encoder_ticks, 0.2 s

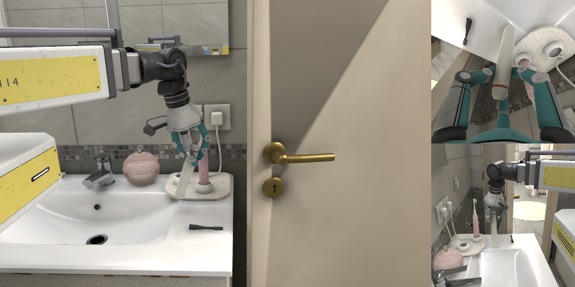R joints -56 18 18 -6 -78 -34, 368 424 147, 21 12 -97, -3 99 12, 16, tips 0 -19 146, 15 11 145, -8 6 142. Torso joints 766. Camera 475 -364 432, -6 95 -30, 100 6 -3
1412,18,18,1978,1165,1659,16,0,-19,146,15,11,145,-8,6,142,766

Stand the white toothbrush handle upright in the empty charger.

1325,11,11,1913,1206,1750,1,1,-6,140,6,-5,138,-8,5,142,766
